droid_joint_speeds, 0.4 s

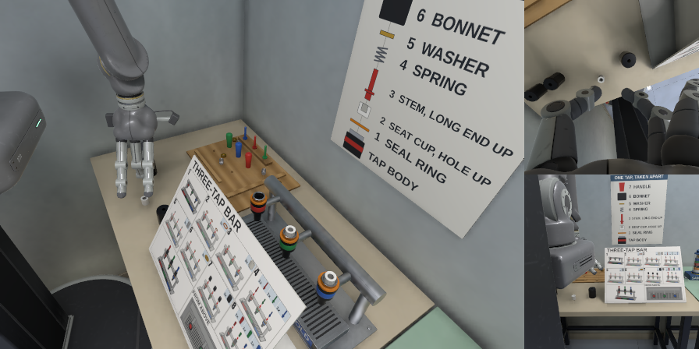R joints -15 23 8 142 -24 21 133, 357 110 168, -1 -6 -100, -13 -99 6, 34, tips 0 -30 176, 30 122 159, 0 28 178, -30 122 159. Torso joints 886. Camera 473 -584 703, 22 73 -65, 97 -24 6

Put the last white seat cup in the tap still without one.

[-0.61, 0.58, -0.39, -0.04, 0.15, -0.63, 0.73, 0.78, 0.000, 0.000, 0.000, 0.000, 0.000, 0.000, 0.000, 0.000, 0.000, 0.000, 0.000, 0.000, 0.000]
